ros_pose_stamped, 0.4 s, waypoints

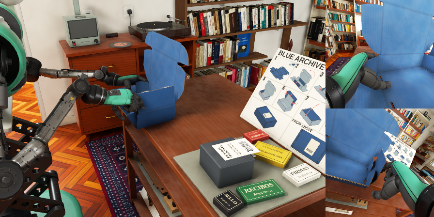R 460 -150 819, 41 11 -90, 91 -16 39, 44, tips 15 7 124, 15 89 125, 6 43 74, -10 40 66, -21 39 60. L 602 117 756, 32 -73 -61, -92 -8 -39, 73, tips 24 -6 125, 21 -96 125, 4 -92 125, -12 -88 121, -28 -90 109. Base. Camera 188 -1024 1298, 37 81 -46, 91 -42 -2
right_pose: {position: {x: 0.4596, y: -0.1504, z: 0.8187}, orientation: {x: 0.735, y: 0.642, z: 0.198, w: 0.095}}
right_gripper: {position: 0.0444}
right_thumb: {thumb_x: 0.0150, thumb_y: 0.0070, thumb_z: 0.1243}
right_index: {index_x: 0.0151, index_y: 0.0893, index_z: 0.1253}
right_middle: {middle_x: 0.0062, middle_y: 0.0433, middle_z: 0.0744}
right_ring: {ring_x: -0.0097, ring_y: 0.0402, ring_z: 0.0662}
right_little: {little_x: -0.0214, little_y: 0.0390, little_z: 0.0599}
left_pose: {position: {x: 0.6024, y: 0.1170, z: 0.7562}, orientation: {x: 0.603, y: -0.663, z: 0.422, w: 0.139}}
left_gripper: {position: 0.0729}
left_thumb: {thumb_x: 0.0242, thumb_y: -0.0064, thumb_z: 0.1252}
left_index: {index_x: 0.0214, index_y: -0.0961, index_z: 0.1245}
left_middle: {middle_x: 0.0040, middle_y: -0.0923, middle_z: 0.1253}
left_ring: {ring_x: -0.0122, ring_y: -0.0880, ring_z: 0.1215}
left_little: {little_x: -0.0276, little_y: -0.0899, little_z: 0.1089}
base: {forward: 0.0000, left: 0.0000, turn_left: 0.000}

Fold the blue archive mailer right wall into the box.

right_pose: {position: {x: 0.4673, y: -0.1259, z: 0.8105}, orientation: {x: 0.784, y: 0.564, z: 0.198, w: 0.166}}
right_gripper: {position: 0.0428}
right_thumb: {thumb_x: 0.0150, thumb_y: 0.0063, thumb_z: 0.1243}
right_index: {index_x: 0.0162, index_y: 0.0852, index_z: 0.1253}
right_middle: {middle_x: 0.0062, middle_y: 0.0434, middle_z: 0.0745}
right_ring: {ring_x: -0.0098, ring_y: 0.0400, ring_z: 0.0665}
right_little: {little_x: -0.0212, little_y: 0.0391, little_z: 0.0600}
left_pose: {position: {x: 0.6015, y: 0.1155, z: 0.7480}, orientation: {x: 0.603, y: -0.665, z: 0.419, w: 0.136}}
left_gripper: {position: 0.0763}
left_thumb: {thumb_x: 0.0149, thumb_y: -0.0015, thumb_z: 0.1248}
left_index: {index_x: 0.0211, index_y: -0.0930, index_z: 0.1256}
left_middle: {middle_x: 0.0041, middle_y: -0.0925, middle_z: 0.1253}
left_ring: {ring_x: -0.0120, ring_y: -0.0877, ring_z: 0.1215}
left_little: {little_x: -0.0275, little_y: -0.0900, little_z: 0.1094}
